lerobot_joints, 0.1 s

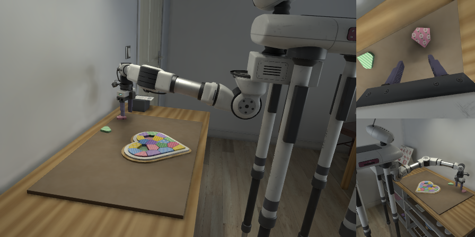R joints -5 99 100 67 77 85 -50, 799 -303 890, -1 0 -100, -19 -98 0, 64. Torso joints 608. Base. Camera 344 952 1332, 13 -93 -33, -98 -16 7
{"j1.pos": -4.6, "j2.pos": 99.4, "j3.pos": 100.3, "j4.pos": 67.1, "j5.pos": 76.8, "j6.pos": 84.8, "j7.pos": -50.2, "grip.pos": 58, "t1.pos": 608.1, "forward.pos": 0.0, "left.pos": 0.0, "turn_left.pos": 0.0}

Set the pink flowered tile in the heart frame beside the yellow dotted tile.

{"j1.pos": 2.8, "j2.pos": 96.9, "j3.pos": 101.4, "j4.pos": 53.8, "j5.pos": 77.9, "j6.pos": 85.3, "j7.pos": -42.4, "grip.pos": 58, "t1.pos": 608.0, "forward.pos": -0.1, "left.pos": 0.0, "turn_left.pos": 0.0}
